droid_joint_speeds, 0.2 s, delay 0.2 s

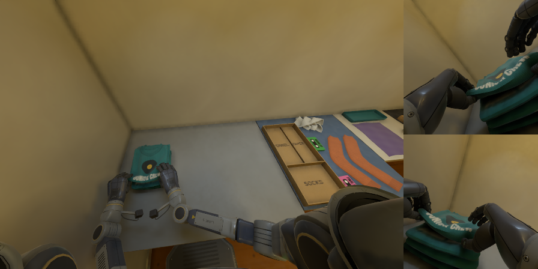R joints -6 6 -61 71 -94 -44 129, 426 160 98, 61 50 -62, 72 -1 70, 45, tips 15 17 125, 21 77 126, 4 77 125, -12 77 121, -27 80 109. L joints 21 -23 12 93 116 -34 -120, 429 307 96, 74 3 -67, -67 1 -74, 0, tips 16 -37 125, 23 -54 127, 4 -49 126, -13 -47 121, -27 -49 110. Torso joints 683. Base. Camera 109 -10 741, 65 -9 -76, -14 -99 0

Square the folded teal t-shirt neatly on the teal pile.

[0.00, -0.01, -0.01, -0.02, -0.03, -0.01, 0.04, 0.63, 0.001, 0.025, 0.000, 0.000, -0.026, 0.000, 0.000, -0.025, 0.000, 0.000, -0.028, 0.000, 0.000, -0.025, 0.000, 0.00, 0.00, 0.00, 0.00, 0.00, 0.00, 0.00, 1.00, 0.000, 0.000, 0.000, 0.000, 0.000, 0.000, 0.000, 0.000, 0.000, 0.000, 0.000, 0.000, 0.000, 0.000, 0.000, 0.000, 0.000, 0.000, 0.00]
